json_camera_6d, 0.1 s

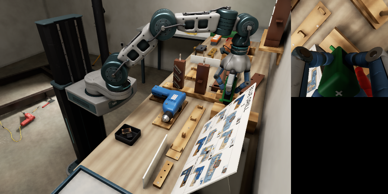R 361 -38 841, 3 83 55, 87 25 -43, 34, tips 0 -27 156, 26 0 156, 0 26 157, -27 0 156. Base. Camera 624, -3 -83 -55
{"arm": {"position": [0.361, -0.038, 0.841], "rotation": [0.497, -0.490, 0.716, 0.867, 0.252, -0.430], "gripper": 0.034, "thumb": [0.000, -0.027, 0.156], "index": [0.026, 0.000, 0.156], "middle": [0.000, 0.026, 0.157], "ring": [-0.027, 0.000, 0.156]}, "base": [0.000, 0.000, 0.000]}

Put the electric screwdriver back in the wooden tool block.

{"arm": {"position": [0.361, -0.035, 0.843], "rotation": [0.497, -0.494, 0.713, 0.867, 0.249, -0.432], "gripper": 0.019, "thumb": [0.000, 0.011, 0.131], "index": [-0.025, 0.000, 0.111], "middle": [0.000, -0.028, 0.109], "ring": [0.026, 0.000, 0.110]}, "base": [0.000, 0.000, 0.000]}
